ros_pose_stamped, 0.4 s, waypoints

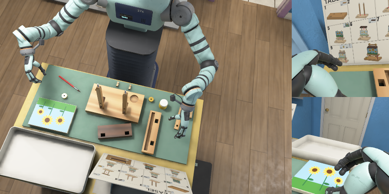R 514 -351 182, 19 59 -79, 98 -15 13, 33, tips 13 16 104, 20 62 105, 6 62 105. L 600 315 152, 24 -41 -88, -86 -52 1, 78, tips 13 6 104, 20 -84 105, 5 -84 105. Base. Camera 999 161 1312, -41 -1 -91, -21 97 9
right_pose: {position: {x: 0.5141, y: -0.3509, z: 0.1818}, orientation: {x: -0.703, y: -0.632, z: -0.283, w: 0.162}}
right_gripper: {position: 0.0332}
right_thumb: {thumb_x: 0.0126, thumb_y: 0.0164, thumb_z: 0.1043}
right_index: {index_x: 0.0197, index_y: 0.0623, index_z: 0.1054}
right_middle: {middle_x: 0.0058, middle_y: 0.0621, middle_z: 0.1051}
left_pose: {position: {x: 0.5997, y: 0.3153, z: 0.1518}, orientation: {x: 0.844, y: -0.476, z: 0.212, w: 0.125}}
left_gripper: {position: 0.0778}
left_thumb: {thumb_x: 0.0126, thumb_y: 0.0059, thumb_z: 0.1042}
left_index: {index_x: 0.0201, index_y: -0.0845, index_z: 0.1054}
left_middle: {middle_x: 0.0052, middle_y: -0.0845, middle_z: 0.1050}
base: {forward: 0.0000, left: 0.0000, turn_left: 0.000}

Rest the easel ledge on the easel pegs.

right_pose: {position: {x: 0.5140, y: -0.3512, z: 0.1818}, orientation: {x: -0.703, y: -0.632, z: -0.284, w: 0.162}}
right_gripper: {position: 0.0339}
right_thumb: {thumb_x: 0.0124, thumb_y: 0.0160, thumb_z: 0.1042}
right_middle: {middle_x: 0.0060, middle_y: 0.0627, middle_z: 0.1051}
left_pose: {position: {x: 0.6432, y: 0.2764, z: 0.1156}, orientation: {x: 0.950, y: -0.276, z: 0.123, w: 0.072}}
left_thumb: {thumb_x: 0.0127, thumb_y: 0.0052, thumb_z: 0.1041}
left_index: {index_x: 0.0203, index_y: -0.0845, index_z: 0.1055}
left_middle: {middle_x: 0.0052, middle_y: -0.0847, middle_z: 0.1050}
